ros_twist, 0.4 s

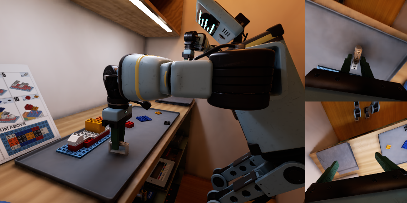R 401 -201 1126, -1 0 -100, 0 100 0, 110. L 409 528 880, 0 1 -100, -23 97 1, 27. Camera 115 890 1125, 43 -87 -22, -89 -46 6

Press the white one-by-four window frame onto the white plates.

right_twist: {linear: {x: 0.000, y: 0.000, z: 0.000}, angular: {x: 0.00, y: 0.00, z: 0.00}}
right_gripper: {position: 0.110}
left_twist: {linear: {x: 0.000, y: 0.000, z: -0.002}, angular: {x: 0.00, y: 0.00, z: -0.02}}
left_gripper: {position: 0.005}
